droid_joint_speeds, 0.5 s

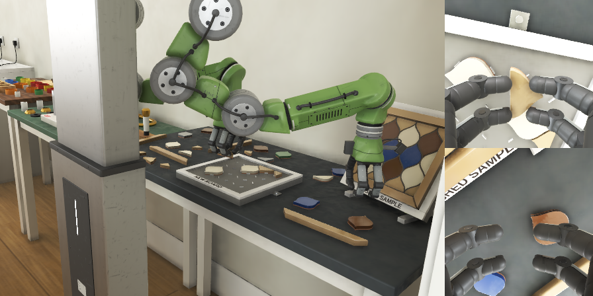R joints 41 -32 84 54 130 135 -137, 361 -441 60, 0 0 -100, -70 -72 0, 28, tips 18 -22 131, 18 22 131, -18 22 131, -18 -22 131. L joints -41 -51 91 66 129 134 1, 316 -3 61, 1 1 -100, 98 18 1, 15, tips 19 17 130, 18 -14 130, -18 -14 131, -18 16 131. Torso joints 741. Base. Camera -559 -920 463, 65 70 -29, 74 -68 3

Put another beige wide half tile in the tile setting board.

[0.00, 0.00, 0.00, 0.00, 0.00, 0.00, 0.00, 0.78, 0.000, 0.000, 0.000, 0.000, 0.000, 0.000, 0.000, 0.000, 0.000, 0.000, 0.000, 0.000, -0.69, 0.23, -0.14, -0.05, -0.04, 0.06, 0.39, 0.99, -0.002, -0.002, -0.002, 0.000, 0.000, 0.000, 0.000, 0.000, 0.000, 0.000, 0.000, 0.000, 0.000, 0.000, 0.000, 0.000]
